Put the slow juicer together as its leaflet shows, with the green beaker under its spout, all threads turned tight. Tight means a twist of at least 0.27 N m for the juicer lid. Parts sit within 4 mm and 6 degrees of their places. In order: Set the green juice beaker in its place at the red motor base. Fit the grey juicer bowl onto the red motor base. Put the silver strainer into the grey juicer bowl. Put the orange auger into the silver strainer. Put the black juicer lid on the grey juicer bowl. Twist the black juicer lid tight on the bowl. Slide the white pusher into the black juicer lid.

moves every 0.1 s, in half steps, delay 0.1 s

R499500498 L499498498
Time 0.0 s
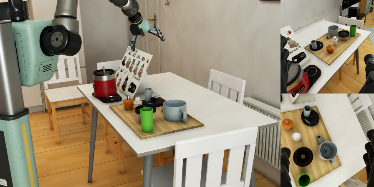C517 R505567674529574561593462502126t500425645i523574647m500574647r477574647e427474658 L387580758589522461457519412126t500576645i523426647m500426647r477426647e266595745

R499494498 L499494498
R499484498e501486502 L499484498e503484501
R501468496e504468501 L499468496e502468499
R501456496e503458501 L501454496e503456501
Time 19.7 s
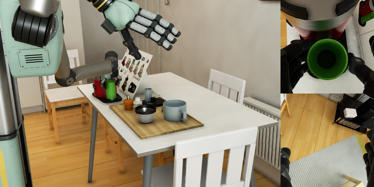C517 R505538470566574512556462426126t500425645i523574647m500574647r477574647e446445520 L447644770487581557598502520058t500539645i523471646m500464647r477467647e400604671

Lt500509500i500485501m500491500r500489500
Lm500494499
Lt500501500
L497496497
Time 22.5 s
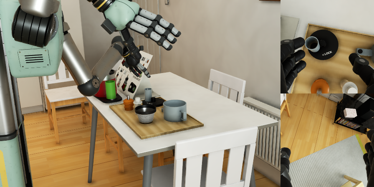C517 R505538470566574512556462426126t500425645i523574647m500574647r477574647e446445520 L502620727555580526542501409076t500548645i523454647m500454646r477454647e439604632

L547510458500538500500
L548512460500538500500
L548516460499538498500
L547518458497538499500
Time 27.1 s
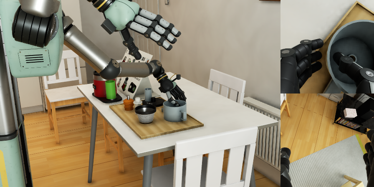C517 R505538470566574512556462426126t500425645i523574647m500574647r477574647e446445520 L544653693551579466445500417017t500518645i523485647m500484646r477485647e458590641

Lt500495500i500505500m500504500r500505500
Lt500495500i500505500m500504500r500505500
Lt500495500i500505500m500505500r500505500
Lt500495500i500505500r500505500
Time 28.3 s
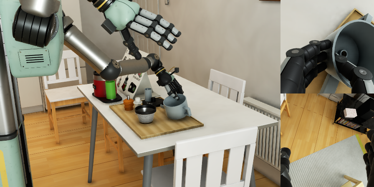C517 R505538470566574512556462426126t500425645i523574647m500574647r477574647e446445520 L541640696554579471452500412000t500509645i523498645m500494646r477494647e458590635

L455428535498468501500t500478488
L449432539498464501500
L449436537496462501500
L449438539496462501500
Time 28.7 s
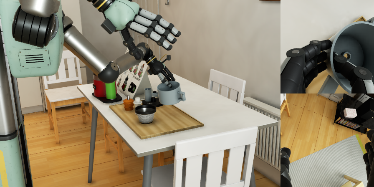C517 R505538470566574512556462426126t500425645i523574647m500574647r477574647e446445520 L532627703559579483473499404000t500509645i523498645m500494646r477494647e457591631

L449438539498462501500
L449440539498462501500
L449442539498462501500
L448444540498462501500
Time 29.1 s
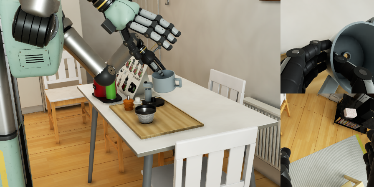C517 R505538470566574512556462426126t500425645i523574647m500574647r477574647e446445520 L522614713562579499502497400000t500509645i523498645m500494646r477494647e453595631

L447446538497462499500
L447448538497462499500e479512538
L449452537497464499500
L449452537497462499500
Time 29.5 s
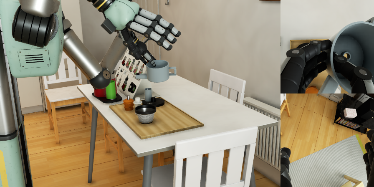C517 R505538470566574512556462426126t500425645i523574647m500574647r477574647e446445520 L509602723559579517534495406000t500509645i523498645m500494646r477494647e445600638

L449456537497462499500
L447460538497462499500
L447464538499462498500r500514494
L447466538499462498500
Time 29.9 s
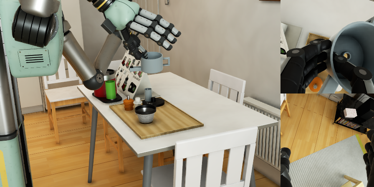C517 R505538470566574512556462426126t500425645i523574647m500574647r477574647e446445520 L500595731554579530556494417000t500509645i523498645m500494646r477494647e438603647

L447468538499462498500
L446472536497462497500
L446476536497462497500
L446478536499462496500
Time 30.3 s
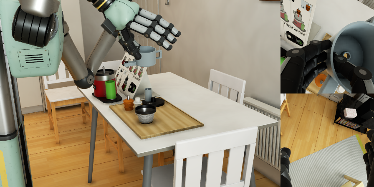C517 R505538470566574512556462426126t500425645i523574647m500574647r477574647e446445520 L489589741544578544577492437000t500509645i523498645m500494646r477494647e425605659

L446482536499462498500
L448486535499462498500
L446488536499462496500
L446492536499462496500
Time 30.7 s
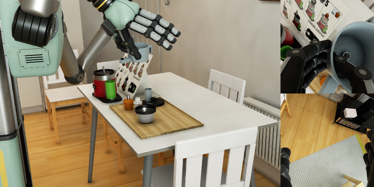C517 R505538470566574512556462426126t500425645i523574647m500574647r477574647e446445520 L477586749531578554592491461000t500509645i523498645m500494646r477494647e411602672

L446496536499462498500i500507497r500514493
L446500536501460497500
L446502534501462496500
L446504534499462496500
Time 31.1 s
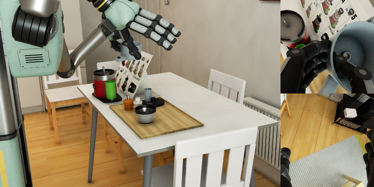C517 R505538470566574512556462426126t500425645i523574647m500574647r477574647e446445520 L464586759514578561599488492000t500509645i523498646m500494646r477494647e396595685

L446506534499462498500
L448508533501462497500
L446512534501462497500
L446514534501462497500
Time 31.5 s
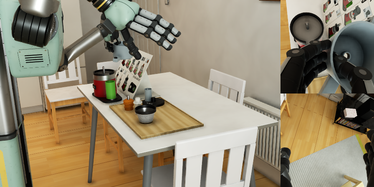C517 R505538470566574512556462426126t500425645i523574647m500574647r477574647e446445520 L454588767499578563598487517000t500509645i523498646m500494646r477494647e389589690

L446516534501462497500
L446516534501460497500
L445518532501460497500
L443520533501462497500
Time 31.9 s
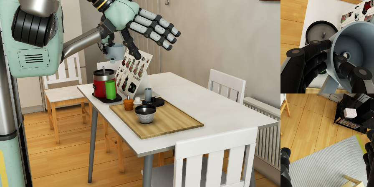C517 R505538470566574512556462426126t500425645i523574647m500574647r477574647e446445519 L441592776480577560587486548000t500509645i523498646m500494646r477494647e383581697

L447524532503464497500
L452526528503466497500
L460528521501474497500
L469526514502482499500
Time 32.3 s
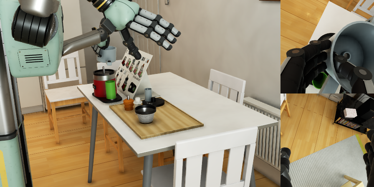C517 R505538470566574512556462426126t500425645i523574647m500574647r477574647e446445519 L431599783467577554572484567000t500509645i523498646m500494646r477494647e382578699

L481522506502488499500
L491516499
L497508497
hold
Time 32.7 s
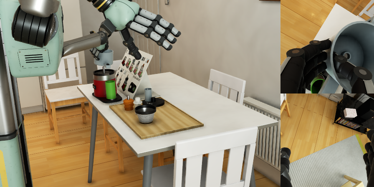C517 R505538470566574512556462426126t500425645i523574647m500574647r477574647e446445519 L429603784464577552568484571000t500509645i523498646m500494646r477494647e382578699

L496498495
hold
hold
L497498497501498496500
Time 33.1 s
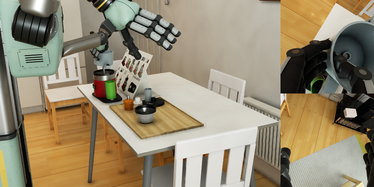C517 R505538470566574512556462426126t500425645i523574647m500574647r477574647e446445519 L429603784464577553569484571000t500509645i523498646m500494646r477494647e382578699

L494500495498494494500
L492502494498492492500
L492504494496492489500i500506498m500509496r500515493
L494506494496492489500
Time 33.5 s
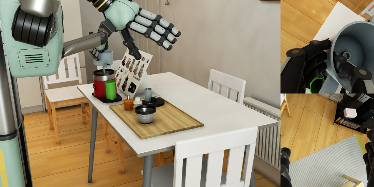C517 R505538470566574512556462426126t500425645i523574647m500574647r477574647e446445519 L428603784465579550565482574000t500509645i523498646m500494646r477494647e383579699

L494506495498492492500
L494506495
L496508495501498497500
L496510495
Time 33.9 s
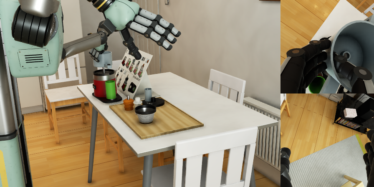C517 R505538470566574512556462426126t500425645i523574647m500574647r477574647e446445519 L428606784467582547561481577000t500509645i523498646m500494646r477495647e385581697

L497510497
L497508497
L496508495
L496508495
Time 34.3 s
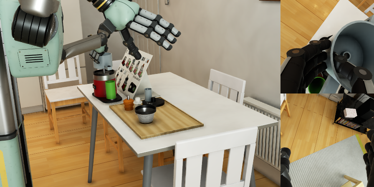C517 R505538470566574512556462426126t500425645i523574647m500574647r477574647e446445519 L428608784467582547561480577000t500509645i523498646m500494646r477495647e385582697

L496508495
L497508497
L497510497
L497510497
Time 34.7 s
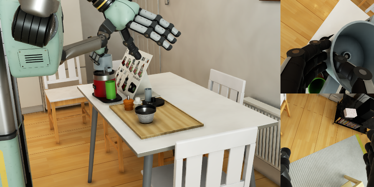C517 R505538470566574512556462426126t500425645i523574647m500574647r477574647e446445519 L427610784467582547561480577000t500509645i523498646m500494646r477495647e385583696

L496508495i500507497
L496508495
L496510495
L499508496
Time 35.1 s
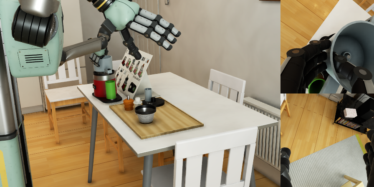C517 R505538470566574512556462426126t500425645i523574647m500574647r477574647e446445519 L427613784467582547561480577000t500509645i523498646m500494646r477495647e385584695

L499508496
L497508497
L496508495
L496508495
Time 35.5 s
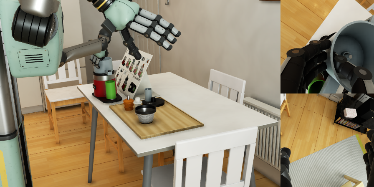C517 R505538470566574512556462426126t500425645i523574647m500574647r477574647e446445519 L428615784467582547561480577000t500509645i523498646m500494646r477495647e386585694

L496510495
L497508497
L497508497
L497508497
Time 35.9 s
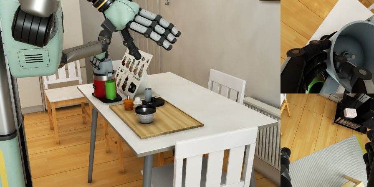C517 R505538470566574512556462426126t500425645i523574647m500574647r477574647e446445519 L428618784467582547561480577000t500509645i523498646m500494646r477495647e387586693

L496508495
L496510495
R497502499 L497498497
hold
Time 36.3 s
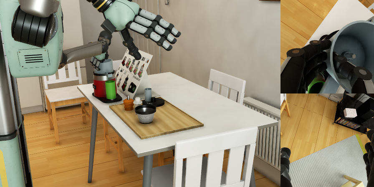C517 R505538470566574512556462426126t500425645i523574647m500574647r477574647e446445520 L428618784467582547561480577000t500509645i523498646m500494646r477495647e387587693

hold
hold
R496502493
hold
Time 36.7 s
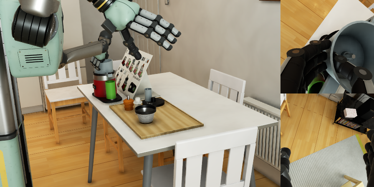C517 R505538470566574512556462426126t500425645i523574647m500574647r477574647e446445520 L428618784467582547561480577000t500509645i523498646m500494646r477495647e387586693

L494500495t500483491i500505497m500506497r500511494
Lt500494497i500502499m500502499r500504498
Lt500501500i500499500m500499500r500499500
hold
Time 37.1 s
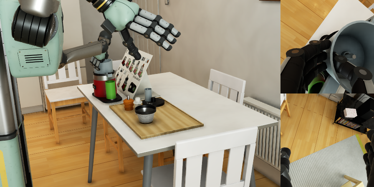C517 R505538470566574512556462426126t500425645i523574647m500574647r477574647e446445520 L428618784467582547561480577000t500510645i523498646m500493646r477494647e387586693

Li500499500m500499500r500499500
Lt500500499i500499500m500499500r500499500
Lt500502499i500497500m500497500r500497500
Lt500507499i500491500m500493500r500491500
L497498497t500511499i500486500m500490500r500487499
L497498497500500500500t500509500i500488501r500491500
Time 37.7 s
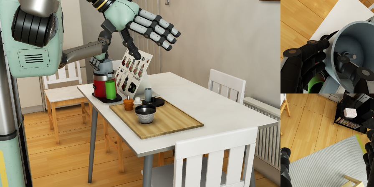C517 R505538470566574512556462426126t500425645i523574647m500574647r477574647e446445520 L427619784467582547561480577011t500516644i523490646m500487646r477487647e387586693

Lt500504501
hold
L497496497
L497484497t500499500
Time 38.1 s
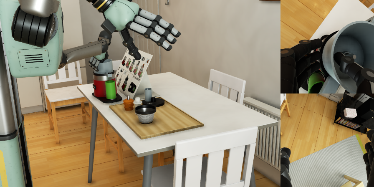C517 R505538470566574512556462426126t500425645i523574647m500574647r477574647e446445520 L427618784467582547561480577021t500520645i523483647m500482646r477482647e387586693

L498470494
L503456491500502500500
L509448482498506501500
L526452469498514501500
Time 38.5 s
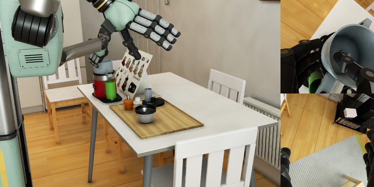C517 R505538470566574512556462426126t500425645i523574647m500574647r477574647e446445520 L429610782468582547562481576021t500520645i523483647m500482646r477482647e385583696

L542466453498522501500
L558490438498528501500
L569508426497532503500
L573520418497536503500
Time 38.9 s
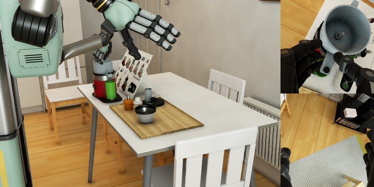C517 R505538470566574512556462426126t500425645i523574647m500574647r477574647e446445520 L439606772476583551574482565021t500520645i523483647m500482646r477482647e384583695

L572522416497538503500
L571522412496538501500
L565520414496536501500
L564522410497538503500
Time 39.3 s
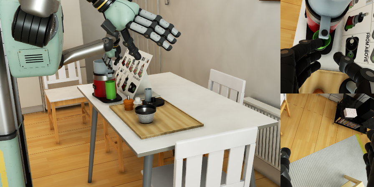C517 R505538470566574512556462426126t500425645i523574647m500574647r477574647e446445520 L456611755488583554590485542021t500520645i523483647m500482646r477482647e384587691

L561522409497538503500
L559522408497538503500
L556520405497538503500
L552520406497538505500e523532466
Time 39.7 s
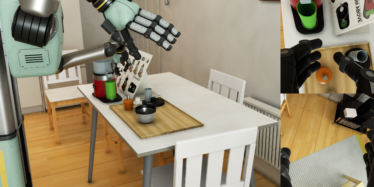C517 R505538470566574512556462426126t500425645i523574647m500574647r477574647e446445520 L469616735501584554598489516021t500520645i523483647m500482646r477482647e385592687

L549522405499540504500e522532464
L545522404499538503500e519528469
L542522403499538503500
L539522404499538504500
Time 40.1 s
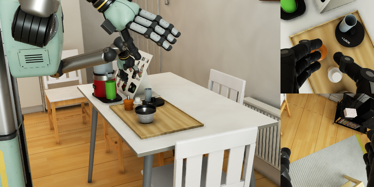C517 R505538470566574512556462426126t500425645i523574647m500574647r477574647e446445520 L481621715513585551599492487021t500520645i523483647m500482646r477482647e387595683

L538522402499540504500
L534520403499540504500
L530522404499538504500
L526522404499538503500
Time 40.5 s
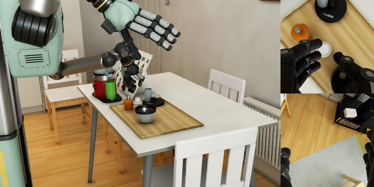C517 R505538470566574512556462426126t500425645i523574647m500574647r477574647e446445520 L489626694524586545591496458021t500520645i523483647m500482646r477482647e388597680

L526522404501538502500
L521518414501534504500
L517514427501530504500
L512512446499522503500
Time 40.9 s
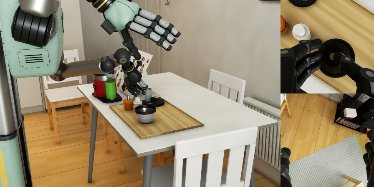C517 R505538470566574512556462426126t500425645i523574647m500574647r477574647e446445520 L494630675533586538577499436021t500520645i523483647m500482646r477482647e391599679

L506506465500514500500
L500502481
L499500490
L499500496
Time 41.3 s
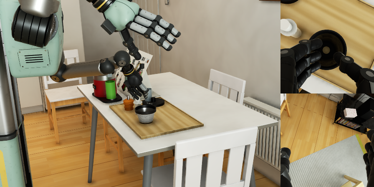C517 R505538470566574512556462426126t500425645i523574647m500574647r477574647e446445520 L496631669536586535571500429021t500520645i523483647m500482646r477482647e392600677

hold
Li500499500
Lt500508503i500487503m500492503r500488503
Lt500522505i500461504m500474505r500461504
Lt500545503i500436495m500456503r500436495
Lt500549498i500430482m500453498r500430482
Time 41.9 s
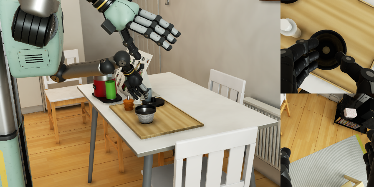C517 R505538470566574512556462426126t500425645i523574647m500574647r477574647e446445520 L496632669536586535571500429034t500526647i523470650m500474649r477470650e392600677

Lt500539495i500450479m500466495r500450479
Lt500521495i500474484
Lt500511496i500490492r500490492
Lt500505498i500495496r500495496
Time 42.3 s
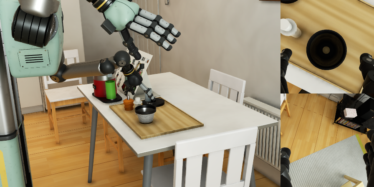C517 R505538470566574512556462426126t500425645i523574647m500574647r477574647e446445520 L496632669536586535571500429126t500572646i523401632m500428647r477401632e392600677

L499500496t500501499m500501500
L501508497t500498501i500499499m500504502r500499499
L502518499t500494502i500502502m500510503r500502502
L504532499t500499500i500500499m500501500r500500499
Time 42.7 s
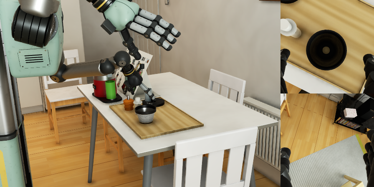C517 R505538470566574512556462426126t500425645i523574647m500574647r477574647e446445520 L496633669536587535571500429126t500573646i523398630m500429648r477398630e392600677

L504542501t500497501i500501501m500505501r500501501
L505550503t500494502i500504503m500508502r500504503
L505552503t500502498i500497497m500496498r500497497
L505546503t500503498
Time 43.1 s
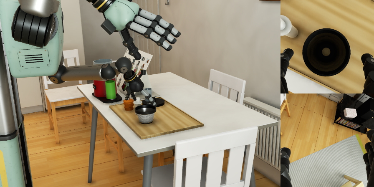C517 R505538470566574512556462426126t500425645i523574647m500574647r477574647e446445520 L498643670536587535571500429116t500569647i523402633m500436650r477402633e390602674

L504536501500500500500i500493494r500496496
L502524499i500496496r500496496
L501514497i500496497r500496496
Lt500501500i500499499r500496496
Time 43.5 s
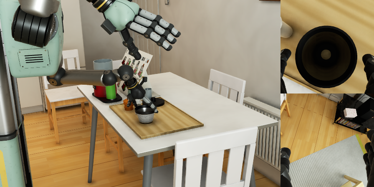C517 R505538470566574512556462426126t500425645i523574647m500574647r477574647e446445520 L499649671535587535571500429126t500573645i523398630m500429647r477402633e390603671

L499500496
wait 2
Lr500496496
hold
L501498496
hold
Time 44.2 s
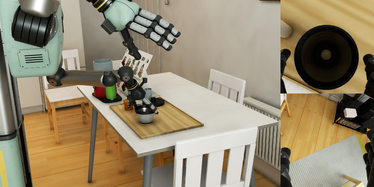C517 R505538470566574512556462426126t500425645i523574647m500574647r477574647e446445520 L499650671536587535571500429126t500574645i523397629m500428646r477402633e390603671

L501498496r500496496
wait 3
Lt500496500m500504500r500495495
Lt500493500m500507500
Lt500490500m500510500
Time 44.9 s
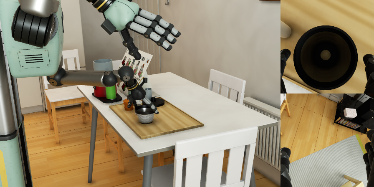C517 R505538470566574512556462426126t500425645i523574647m500574647r477574647e446445520 L499650671536587535571500429126t500573645i523397629m500429647r477402634e390603671

Lt500489500m500511500
Lt500491500m500505500
Lt500493500m500499500
Lt500502501i500501501m500506501r500496496
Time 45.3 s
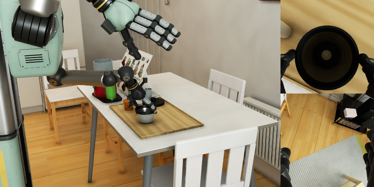C517 R505538470566574512556462426126t500425645i523574647m500574647r477574647e446445520 L499650671536587535571500429105t500562645i523397629m500440647r477402633e390603671

Lt500497502i500504504m500519502r500498499
Lt500490503i500506505m500531501r500502501
Lt500485503i500507506m500527501r500505504
L499492496t500480501i500508506m500526499r500506505
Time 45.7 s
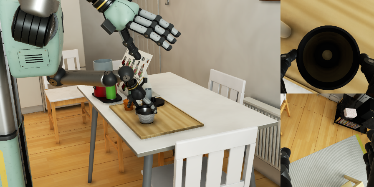C517 R505538470566574512556462426126t500425645i523574647m500574647r477574647e446445520 L499650671536587535571500429103t500564646i523400632m500444647r477402633e390603671

L499480496i500506504r500507505
L499460498i500505503m500526499
L497438499i500506504m500528499r500504503
L496422508t500483502i500507504r500505503
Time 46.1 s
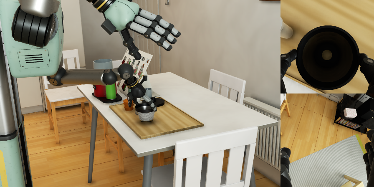C517 R505538470566574512556462426126t500425645i523574647m500574647r477574647e446445520 L499646671536587535571500429102t500562646i523410639m500442647r477410639e391603672

L495414523500498500500
L492420542500494500500r500502501e517518467
L488428562502492499500i500504502r500502501e516520464
L481440579503490501500e518520465
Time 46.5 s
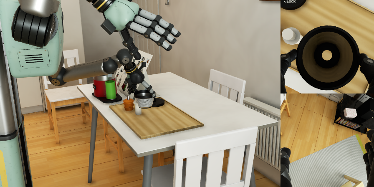C517 R505538470566574512556462426126t500425645i523574647m500574647r477574647e446445520 L498627678535587536572499431102t500562645i523416643m500443647r477414642e392604670

L478446589501490502500i500504502r500503501e525518467
L475448594500490500500
L473452595502488499500r500503501
L471456593502488499500i500502501r500504502
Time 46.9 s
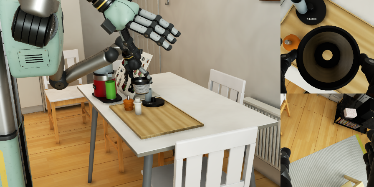C517 R505538470566574512556462426126t500425645i523574647m500574647r477574647e446445520 L494617696532587538576500435102t500563645i523420644m500443647r477417643e395607665

L468454596502488499500
L465458593502490499500r500504502
L462458592502490499500
L460460591502490499500
